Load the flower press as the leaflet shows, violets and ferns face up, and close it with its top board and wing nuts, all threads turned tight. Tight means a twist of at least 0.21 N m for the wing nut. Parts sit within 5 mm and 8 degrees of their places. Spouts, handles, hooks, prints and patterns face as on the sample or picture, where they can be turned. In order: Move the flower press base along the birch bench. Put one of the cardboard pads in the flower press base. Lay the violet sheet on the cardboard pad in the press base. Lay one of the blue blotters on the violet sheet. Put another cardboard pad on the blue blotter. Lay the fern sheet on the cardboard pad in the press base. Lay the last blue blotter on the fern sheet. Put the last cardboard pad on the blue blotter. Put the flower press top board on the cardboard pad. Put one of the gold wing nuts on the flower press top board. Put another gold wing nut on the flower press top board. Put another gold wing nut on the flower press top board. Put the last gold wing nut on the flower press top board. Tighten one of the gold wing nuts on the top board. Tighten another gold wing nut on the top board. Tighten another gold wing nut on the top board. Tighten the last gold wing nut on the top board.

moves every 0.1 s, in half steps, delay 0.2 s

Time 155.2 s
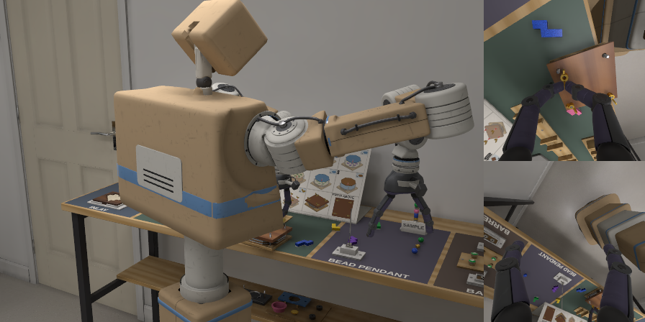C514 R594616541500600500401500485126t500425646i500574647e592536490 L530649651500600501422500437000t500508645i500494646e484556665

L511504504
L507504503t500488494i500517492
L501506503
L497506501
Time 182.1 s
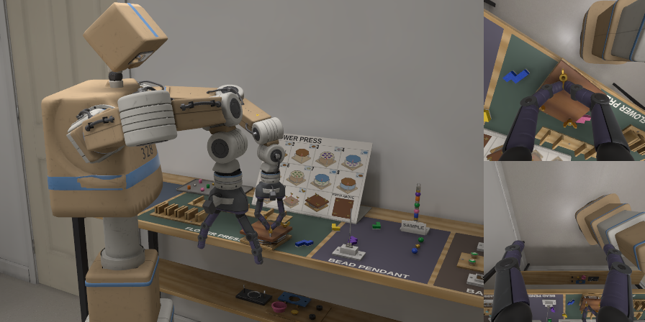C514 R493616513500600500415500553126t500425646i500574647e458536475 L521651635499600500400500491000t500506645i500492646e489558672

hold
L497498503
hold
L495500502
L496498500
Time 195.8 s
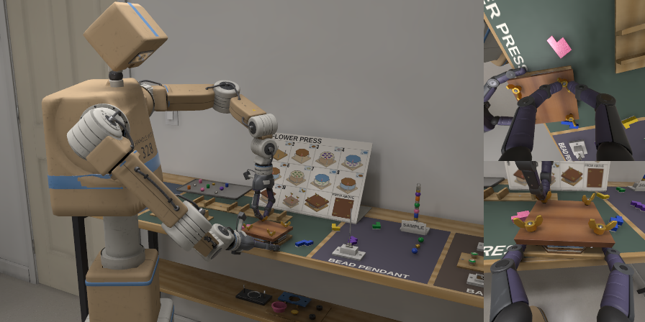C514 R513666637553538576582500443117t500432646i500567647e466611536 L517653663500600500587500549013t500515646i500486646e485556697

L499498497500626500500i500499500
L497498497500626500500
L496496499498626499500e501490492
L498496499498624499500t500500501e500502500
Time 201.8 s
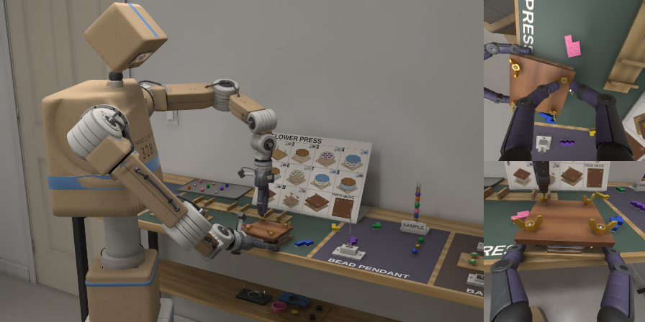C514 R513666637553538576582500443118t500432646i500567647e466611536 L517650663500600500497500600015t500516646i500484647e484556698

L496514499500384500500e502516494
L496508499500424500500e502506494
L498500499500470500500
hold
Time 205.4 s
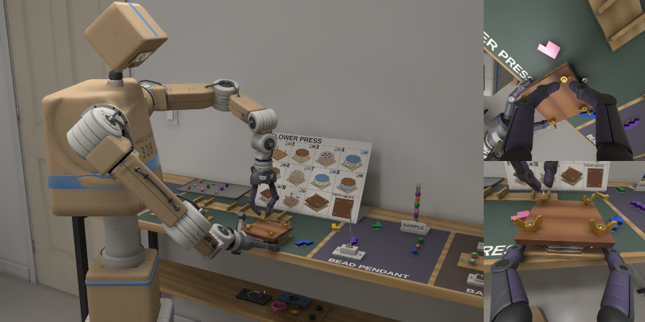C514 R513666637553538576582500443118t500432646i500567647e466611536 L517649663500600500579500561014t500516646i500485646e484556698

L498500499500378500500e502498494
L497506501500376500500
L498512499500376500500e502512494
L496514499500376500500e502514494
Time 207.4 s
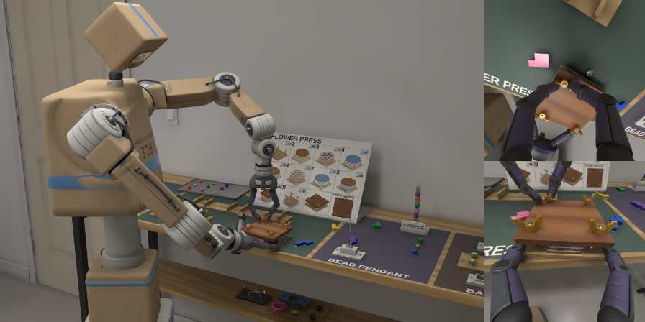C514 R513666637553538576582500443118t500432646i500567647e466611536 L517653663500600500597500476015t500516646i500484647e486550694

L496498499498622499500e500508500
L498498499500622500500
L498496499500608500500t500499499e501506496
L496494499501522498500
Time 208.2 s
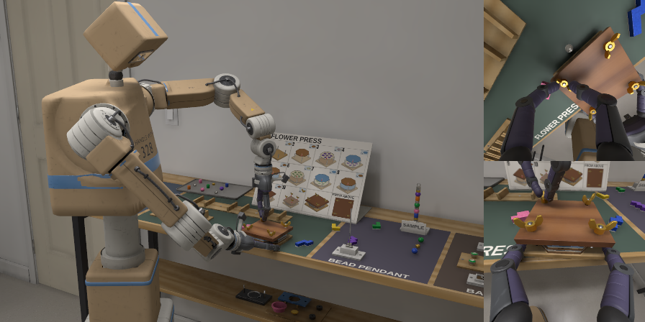C514 R513666637553538576582500443118t500433646i500567647e466611537 L517652663500600500553500415013t500515645i500486646e485553696

L496484499500376500500e500508504
L496486499500380500500
L496490499500378500500
L496494499499378502500e503506497
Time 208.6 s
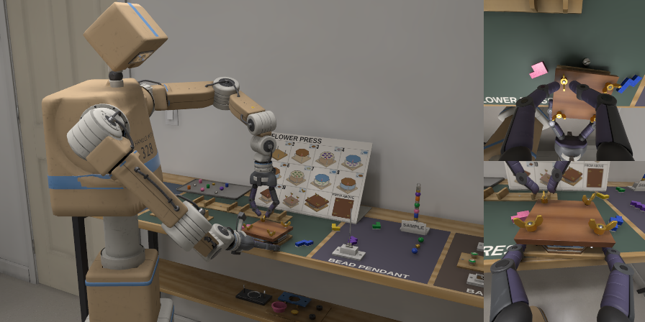C514 R513666637553538576582500443118t500432646i500567647e466611536 L517649663501600500599499488015t500516646i500485647e484555698

L499496497499378502500e505498491
L499496497502376501500e504498489
L496498499502376501500e504496491
L496498499500376500500
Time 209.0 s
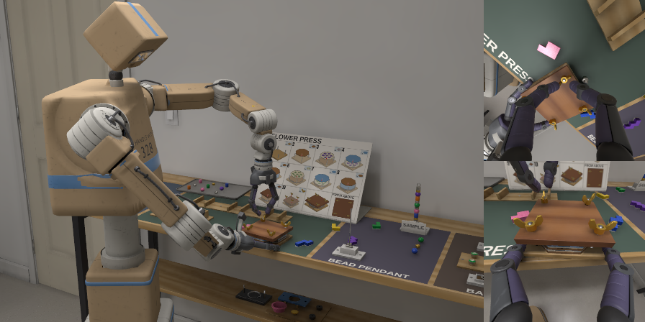C514 R513666637553538576582500443118t500432646i500567647e466611537 L517649663500600500580500561015t500516646i500485647e484556698

L498500499500380500500e501506496
L498506499500380500500
L496512499500376500500e501516496
L496516499500376500500e502516494
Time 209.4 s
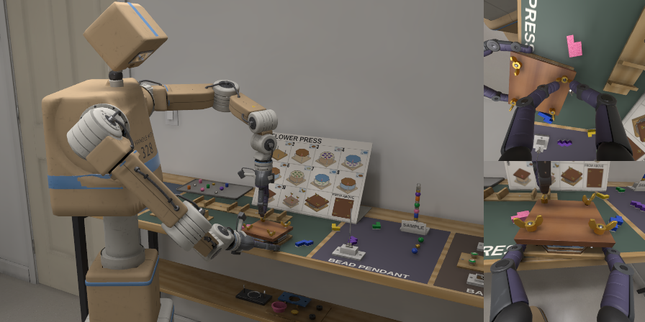C514 R513666637553538576582500443118t500432646i500567647e466611537 L517650663500600500503500600015t500516646i500485647e484557698

L498512499500388500500e502514494
L498506499500426500500
hold
L496498499
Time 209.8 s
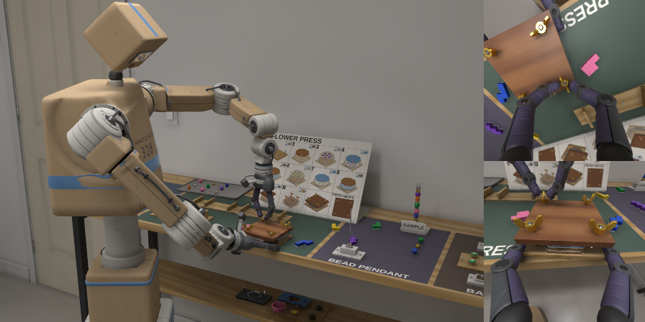C514 R513666637553538576582500443118t500432646i500567647e466611536 L517653663500600500426500567015t500516646i500485647e484560698

hold
hold
hold
L498496499500548500500
L498496499500598500500
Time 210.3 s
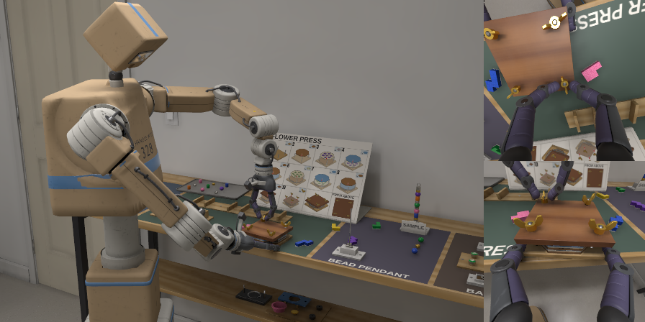C514 R513666637553538576582500443118t500432646i500567647e466611536 L517653663500600500425500566015t500516646i500485647e484560698

L497496497501622498500
L497496497501622498500e507478488
L496496499500622500500
L499496497500622500500
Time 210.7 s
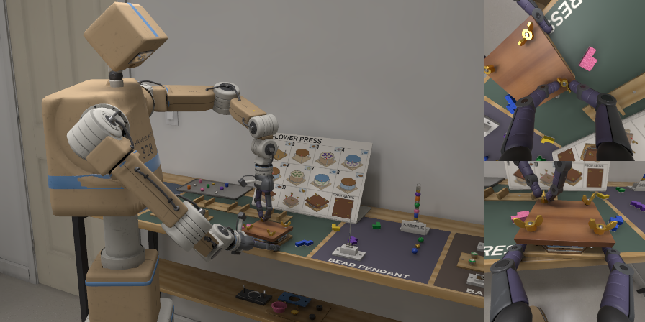C514 R513666637553538576582500443118t500432646i500567647e466611536 L517653663500600500481500598015t500516646i500485647e485557697

L499498497500622500500t500499499i500501499e506476485
L498496499500624500500
L496496499500624500500
L496496499500622500500e502492494
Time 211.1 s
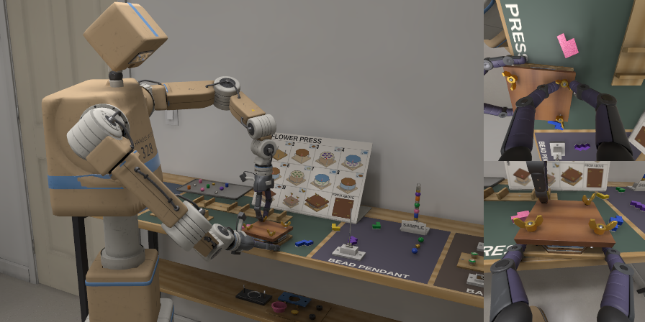C514 R513666637553538576582500443118t500432646i500567647e466611536 L517653663500600500564500577015t500516646i500484647e485552695

L498496499500620500500e501502496
L498498499500622500500t500498500e502504501
L498496499501622498500e501500498
L498496499499622497500e500502500
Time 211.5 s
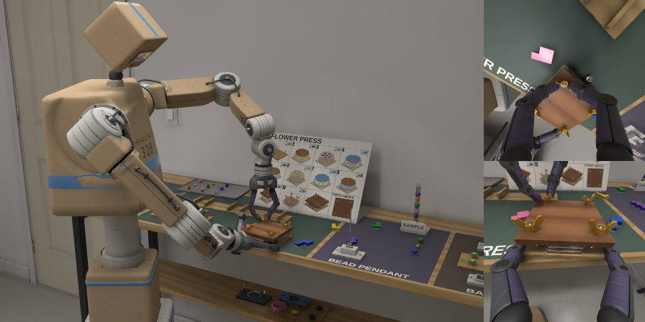C514 R513666637553538576582500443118t500432646i500567647e466611536 L517653663500600500599500487015t500516646i500484647e486551694

L498498499500620500500e501504496
L498498499500624500500e501502496
L496498499500622500500i500502499e501502496
L497494497500606500500i500502500e501506503
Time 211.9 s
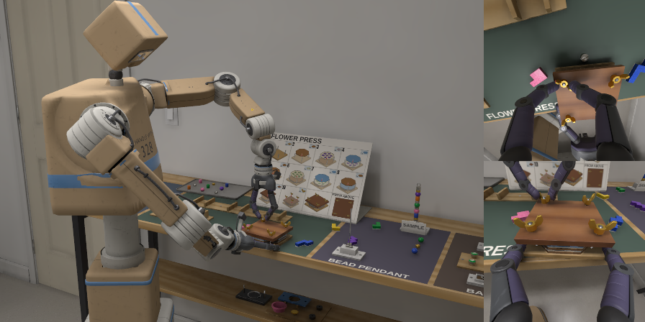C514 R513666637553538576582500443118t500432646i500567647e466611536 L517653663500600500553500415015t500516646i500484647e486551694

L499494497500524500500
L498492499500436500500t500499499
L496488499500388500500i500503499
L496486499500380500500t500501500i500501500
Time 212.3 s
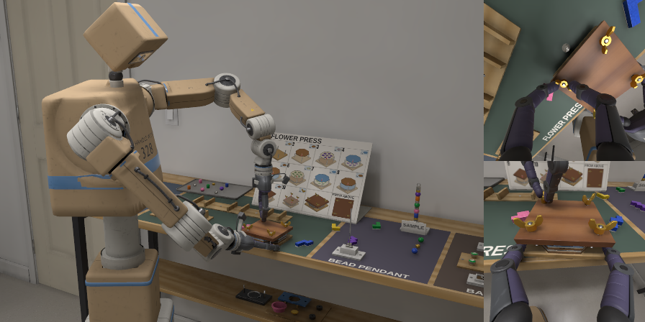C514 R513666637553538576582500443118t500432646i500567647e466611536 L517653663500600500526500403014t500515646i500484647e485553696

L496484499500380500500i500499500
L499484497502378501500
L496486499502378501500e498510499
L496490499500376500500e503500499
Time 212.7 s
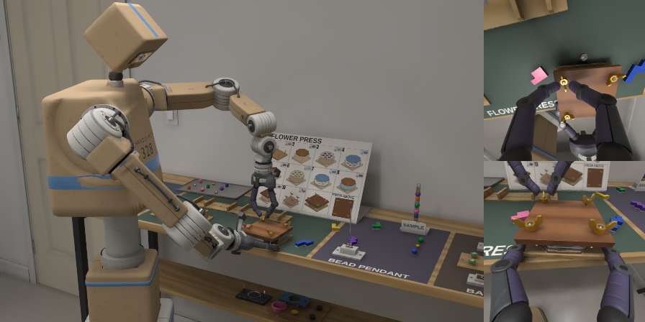C514 R513666637553538576582500443118t500432646i500567647e466611536 L517650663500600499590499457013t500515646i500485647e484556698

L497494497500378500500e502498494
L497496497500380500500e505498493
L497496497500376500500
L498496499500378500500e499502497
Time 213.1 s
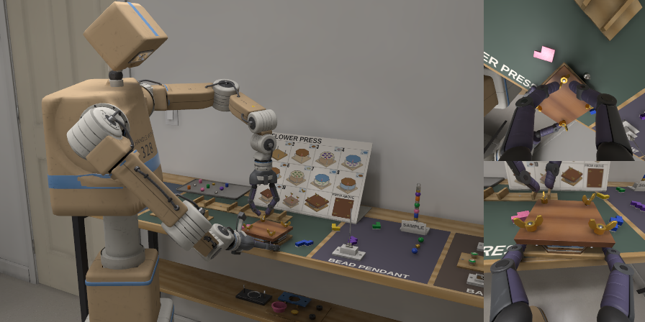C514 R513666637553538576582500443118t500432646i500567647e466611537 L517649663500600500585500553014t500516646i500485647e484556698

L498498499500376500500e505498493
L496500499500378500500e502498494
L496506499500378500500
L498512499500378500500e502518494
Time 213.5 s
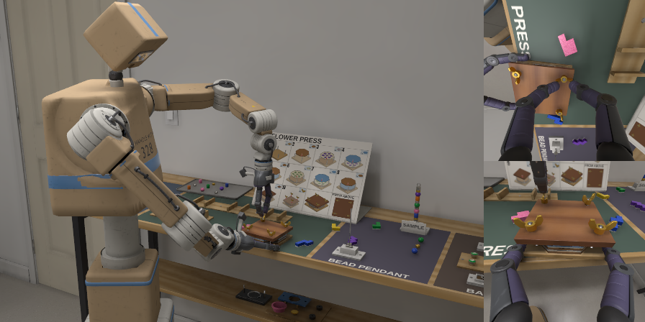C514 R513666637553538576582500443118t500432646i500567647e466611537 L517649663500600500523500597014t500516646i500485647e484556698

L498516499500376500500e503518493
L497514497500394500500e500522496
L496508499500476500500e501518496
L498500499500564500500
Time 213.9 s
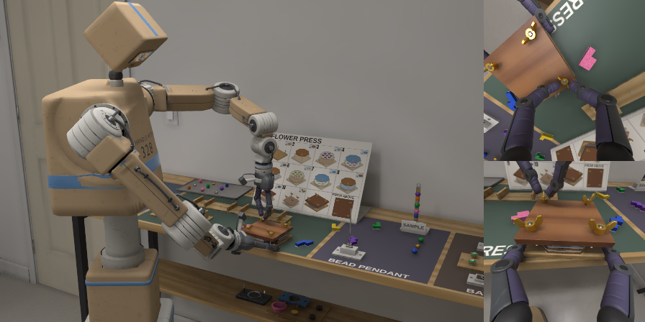C514 R513666637553538576582500443118t500432646i500567647e466611537 L517653663500600500434500575014t500516646i500485647e484560698

L498496499500612500500
L496496499500624500500
L497496497500624500500
L499496497500622500500e506476485
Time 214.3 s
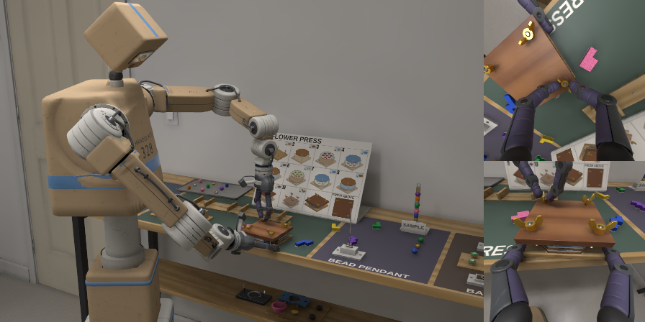C514 R513666637553538576582500443118t500432646i500567647e466611536 L517653663500600500492500600015t500516646i500485647e485559697

L499496497500624500500
L499496497500624500500
L496496499498622499500
L496496499498622499500i500501500
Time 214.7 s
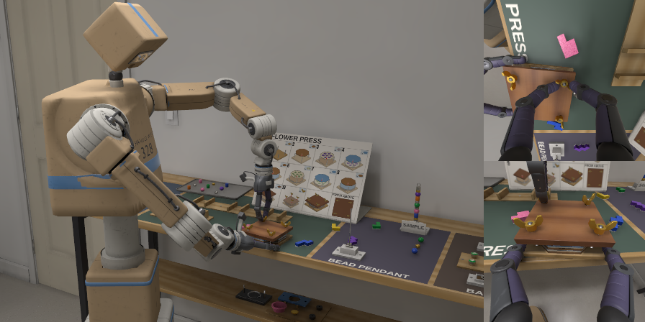C514 R513666637553538576582500443118t500433646i500567647e466611536 L517653663500600500572500569015t500516646i500484647e485554695

L496498499501622498500
L496498499501624498500t500499500e502492488
L498496499500624500500e501500496
L498498499500622500500e501506496
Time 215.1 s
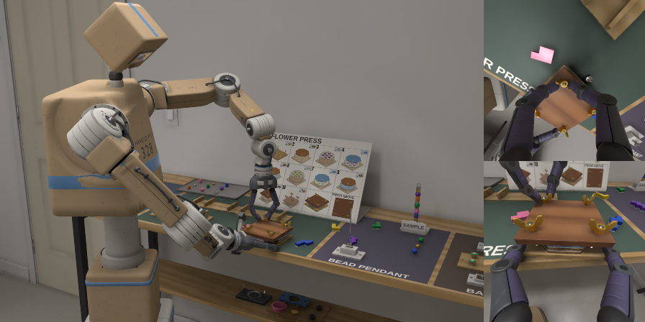C514 R513666637553538576582500443118t500432646i500567647e466611536 L517653663500600500600500499015t500516646i500484647e486550694

L498498499500624500500e501508496
L498496499501624498500e501504498
L496496499501622498500e501502498
L496496499500606500500e501502496
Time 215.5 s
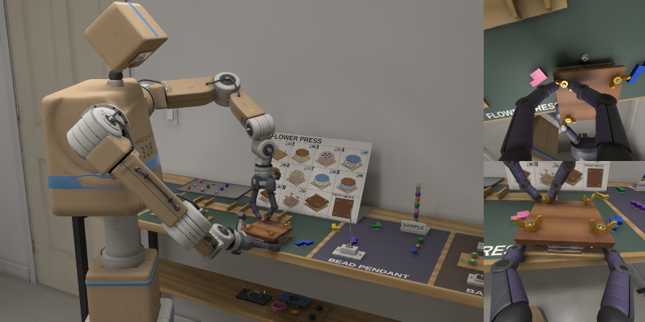C514 R513666637553538576582500443118t500432646i500567647e466611536 L517653663500600500563500422015t500516646i500484647e486551694

L498496499500524500500e500514504
L498492499500436500500i500502499
L496488499500388500500
L497484497500378500500i500501500
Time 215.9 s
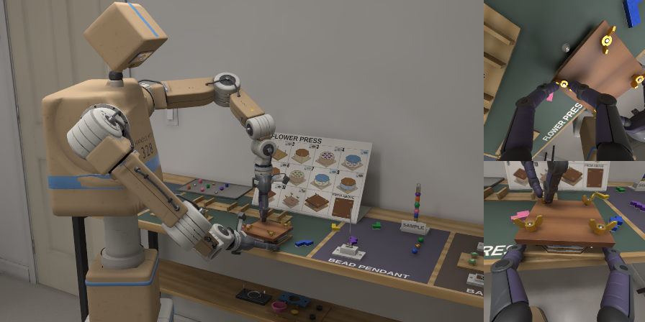C514 R513666637553538576582500443118t500432646i500567647e466611536 L517653663500600500534500406014t500516646i500485647e485553696

L496484499500376500500i500499500
L498484499500376500500e499508504
L498488499500376500500
L499490497500376500500e503504497
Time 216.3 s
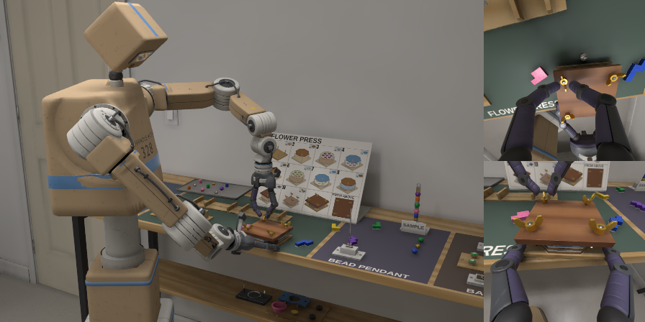C514 R513666637553538576582500443118t500433646i500567647e466611536 L517651663500600500590500457013t500516646i500485646e484556698

L496494499502380501500e503504493
L497494497500378500500e505498493
L496496499500378500500
L496498499500376500500e502498494
